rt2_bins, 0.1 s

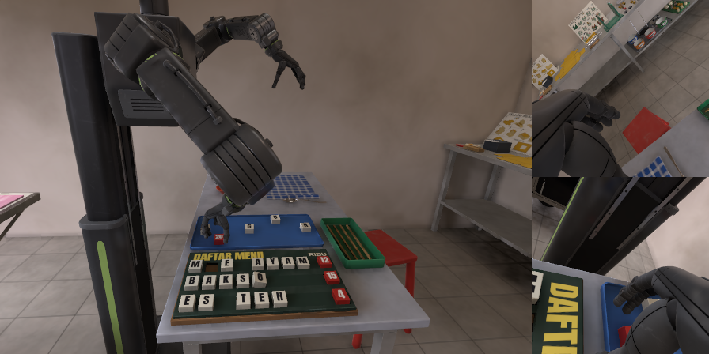R 190 -90 61, 1 -1 -100, -81 58 -1, 50, tips 13 8 105, 20 71 106, 5 71 105, -8 34 54, -19 34 48. L 429 202 470, 0 0 -100, -100 0 0, 81, tips 13 10 103, 18 -89 104, 3 -90 105, -11 -90 102, -24 -88 86. Base. Camera 241 -796 482, 11 94 -32, 99 -11 3

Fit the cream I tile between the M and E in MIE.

0 123 142 127 128 128 103 95 128 128 128 128 128 128 128 128 128 128 128 129 128 128 128 128 128 128 128 128 128 0 128 128 128 128 128 128 128 128 128 128 128 128 128 128 128 128 128 128
